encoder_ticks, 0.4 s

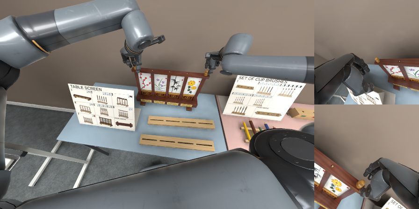R joints 62 107 -76 126 52 -51 75, 556 -409 348, 7 -6 -100, 94 -34 9, 34, tips 16 21 123, 26 72 125, 6 72 124, -13 40 67. L joints 95 41 -72 91 -119 96 -89, 578 -1 408, 6 3 -100, -91 -42 -7, 34, tips 17 -22 124, 26 -72 125, 6 -73 124, -13 -40 67. Torso joints 759. Base. Head -12 55. Camera 121 -15 722, 56 -12 -82, -21 -98 0
2757,3267,1184,3483,2639,1463,2906,34,16,21,123,26,72,125,6,72,124,-13,40,67,3133,2517,1233,3085,691,3144,1035,34,17,-22,124,26,-72,125,6,-73,124,-13,-40,67,759,0,0,2048,1912,2674

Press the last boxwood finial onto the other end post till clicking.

2817,3347,1235,3435,2946,1397,2650,35,16,21,123,26,72,125,6,73,125,-13,40,67,3133,2516,1233,3084,691,3144,1035,34,16,-21,124,26,-73,125,6,-73,124,-13,-40,66,759,0,0,2048,1912,2674
